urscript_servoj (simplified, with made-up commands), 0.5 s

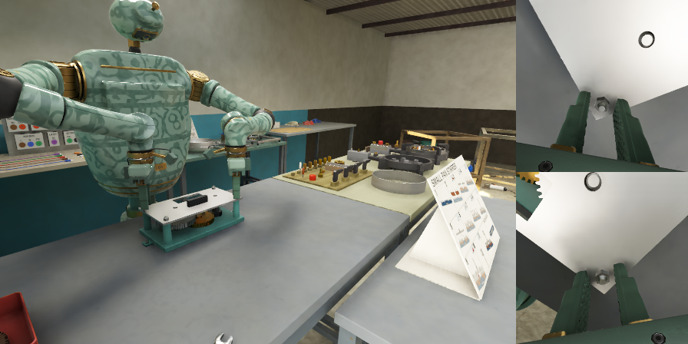R joints 91 36 -113 132 -137 88 21, 304 -132 96, 1 0 -100, 79 -61 1, 25. L joints 67 29 -78 104 103 -114 -21, 429 106 96, 0 0 -100, -77 64 0, 25. Torso joints 369. Base. Camera 1049 -484 399, -64 72 -26, 74 67 1
right: servoj([1.5841, 0.6345, -1.9769, 2.3019, -2.3913, 1.5340, 0.3733])
right: rq_move(198)
left: servoj([1.1753, 0.5128, -1.3595, 1.8138, 1.8046, -1.9954, -0.3618])
left: rq_move(198)
set_torso([0.369])
set_base([0.000, 0.000, 0.0000])

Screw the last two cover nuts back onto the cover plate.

right: servoj([1.7838, 0.5424, -2.1867, 2.3017, -2.2551, 1.2961, -0.6016])
left: servoj([1.2671, 0.5214, -1.4724, 1.8096, 1.8148, -1.8882, 0.7506])
